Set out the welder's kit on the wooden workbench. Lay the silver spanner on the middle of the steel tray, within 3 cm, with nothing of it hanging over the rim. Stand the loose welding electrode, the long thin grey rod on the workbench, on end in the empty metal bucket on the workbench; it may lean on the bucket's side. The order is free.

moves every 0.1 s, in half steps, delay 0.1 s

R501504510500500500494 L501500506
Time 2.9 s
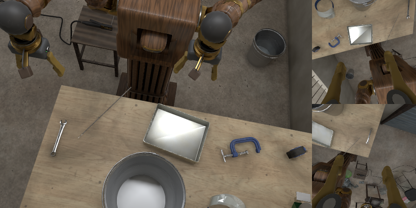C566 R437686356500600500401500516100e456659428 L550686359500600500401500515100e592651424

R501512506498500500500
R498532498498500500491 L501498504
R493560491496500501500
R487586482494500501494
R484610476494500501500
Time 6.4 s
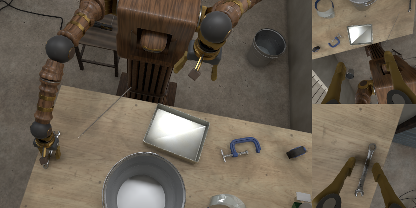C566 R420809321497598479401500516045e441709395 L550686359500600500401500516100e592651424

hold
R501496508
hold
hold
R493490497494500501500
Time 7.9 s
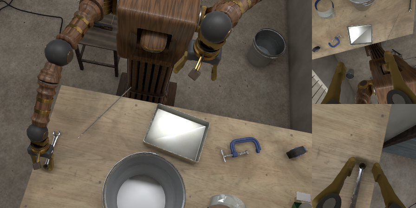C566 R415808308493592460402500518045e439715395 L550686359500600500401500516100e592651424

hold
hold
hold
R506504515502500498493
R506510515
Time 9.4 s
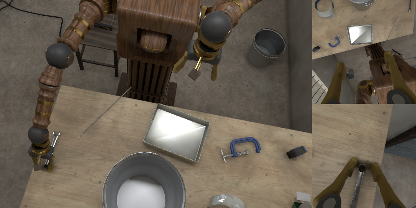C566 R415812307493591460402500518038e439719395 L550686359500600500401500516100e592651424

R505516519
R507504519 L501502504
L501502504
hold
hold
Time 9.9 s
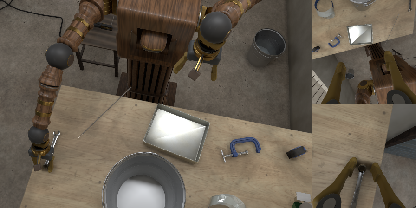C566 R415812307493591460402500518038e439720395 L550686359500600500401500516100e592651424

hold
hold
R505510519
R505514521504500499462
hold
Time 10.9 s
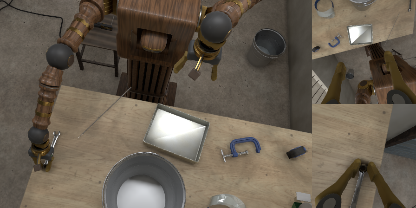C566 R415812307493591460402500518017e439720394 L550686359500600500401500516100e592651425

R509498521
R509484519502500500500
R507454517
R505434519
R505442519
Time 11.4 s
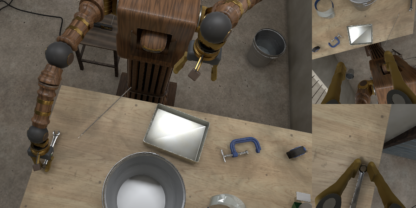C566 R415808306492591459402500518017e439717395 L550686359500600500401500516100e592651425

hold
hold
hold
hold
hold
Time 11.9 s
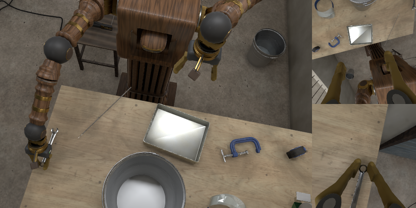C566 R415802307493591460402500518017e439711396 L550686359500600500401500516100e592651425

hold
hold
R506504515
hold
hold
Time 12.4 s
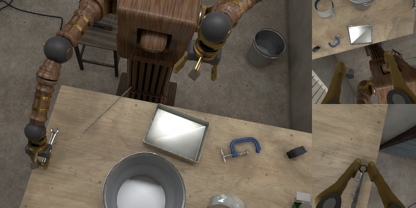C566 R415802307493591460402500518017e439711396 L550686359500600500401500516100e592651425

hold
hold
Re495556493
R506502515e487556496
Re478558501
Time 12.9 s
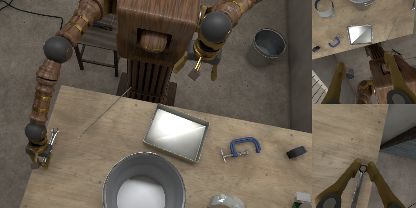C566 R415802307493591460402500518017e439711396 L550686359500600500401500516100e592651425

R504500514e476562502
R504498512500498500500e476562502
Re480564499
R504496512e481566497
Re484566500
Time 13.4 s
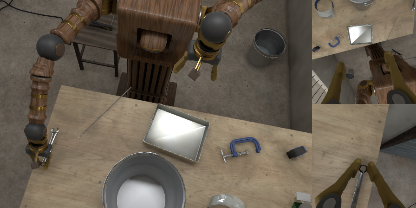C566 R415802307493591460402500517017e432713399 L550686359500600500401500516100e592651425

R508492511e488562498
R526490512500494502500e499548494
R551486517498488502500
R584482520498480500500
R613478524500472500500
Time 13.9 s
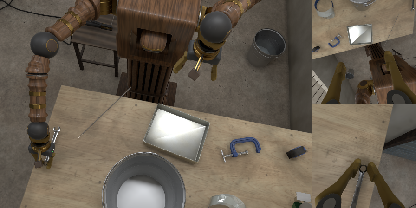C566 R419802308495591460401500514017e427714402 L550686359500600500401500516100e592651425

R633476527500468500500
R644474531500464500500
R648474533500462500500
R651474534500462500500e543496479
R653474534500462498500
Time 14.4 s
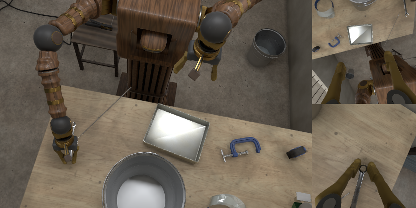C566 R446798313504591459400501491017e432704401 L550686359500600500401500516100e592651424

R653476534500462498500
R653474534500462498500
R653476534500462498500
R653476534500462498500
R651476534500462498500e550526472
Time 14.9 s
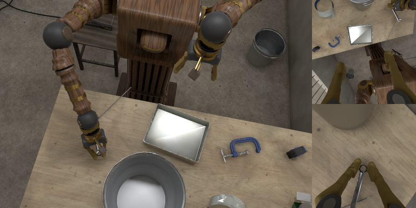C566 R476793318516591462406502466017e442697400 L550686359500600500401500516100e592651424

R651474534498462498500e550528472
R651476534498462498500e552536470
R651476534498462498500e554540470
R651476534498462498500e556546469
R651476534498464498500e558548471
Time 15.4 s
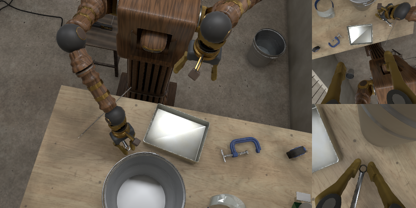C566 R509789325527590467420502440017e455695397 L550686359500600500401500516100e592651425

R651476536498462498500
R651478536497462496500
R651482538497462494500
R650486541495460495500e567576472
R650492543495460493500e567582476
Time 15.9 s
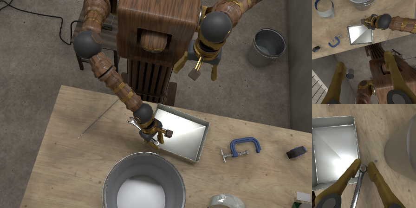C566 R536785330536590473436503423017e466698394 L550686359500600500401500516100e592651425

R648500547493458491500e567588478
R643512552492458489500e566594482
R634532557489456483500
R616550560489458479500
R590568560487462478500
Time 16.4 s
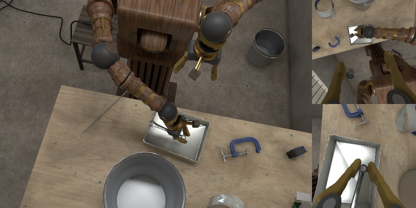C566 R565788339549585482462502408017e479709391 L550686359500600500401500516100e592651425

R564578551489470479500
R537578535492482487500
R521572521495490493500
R512560512
R507550509
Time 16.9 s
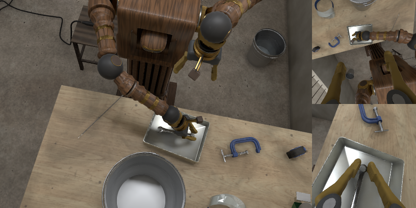C566 R576805346560579487478500402017e484727390 L550686359500600500401500516100e592651425

R503538508498500500500
R501526506
R501516506
R501508506498500500519
hold
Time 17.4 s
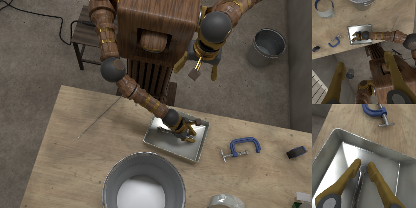C566 R576811346560579487478500402018e485732390 L550686359500600500401500516100e592651425

hold
R501500510
hold
hold
R502480512
R498460512
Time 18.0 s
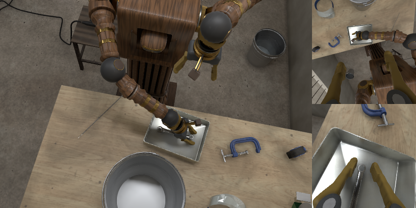C566 R576811345560579486478500402036e485731390 L550686359500600500401500516100e592651425

R476436514
R448424520 L499502506500500500493
R418426532e410440493 L491516509501502504500
R398432547e394438497 L482538515501506510488
R387442559e384438507 L469564523502510516500
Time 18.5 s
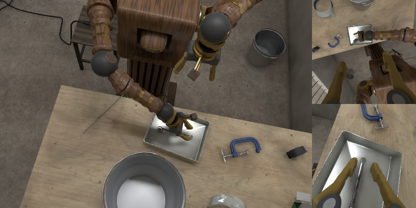C566 R567799348560579486478500402036e478719389 L549687360499600500401499516090e592651425

R382452566e385448513 L460588528501512522493
R381458570e384458519 L450606534502514526500
R379462568 L445618536502516528493
R379464568502500502500 L441624539504518530500
R376464567 L439626541505518532493
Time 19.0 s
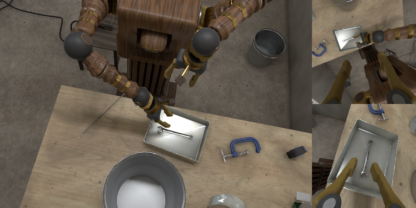C566 R542790360560579486478500402036e458700394 L540707365484599502405484525072e600652425

R376464563 L439626541505518532500
R376464561 L439626541503518532493
R373466559e340540564 L439626541503516532500
R373466557e335552577 L441626541503516532493
R371466555e339562590 L441628541502516530500
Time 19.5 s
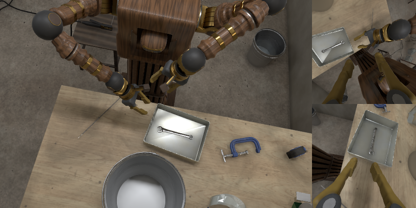C566 R517783371560579487477501403036e434692406 L528733372464593508414463536054e605656417

R368466554e351566603 L443628541502516530493
R368466554500500500500e363568615 L444628543500516530500
R368466554e381570623 L444626547500514530497
R368464554e398572628 L445626551500512528500
R370464554 L445626555500510526500
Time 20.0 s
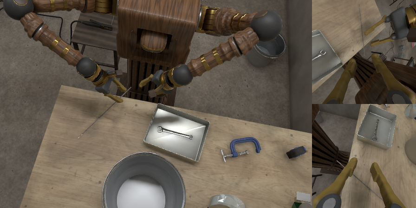C566 R490776380560579486477500403036e404700429 L516758380447584515428447544040e604666401

R376464551 L450626558498508525500
R386468547 L454626561497506523500
R403472541 L461626566495502519500
R418478534 L466626568494500517500
R435482528500498502500 L471620567494498515500
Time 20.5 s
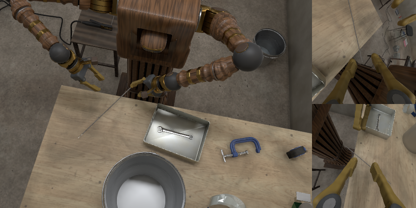C566 R468769388560578486477500403036e390713458 L507783390435575516439437547040e595684383

R451486523 L475610562494496513500
R470490517 L482592555496496511500
L487576546497496508500
R493498507 L489558538497496507500
L494544529
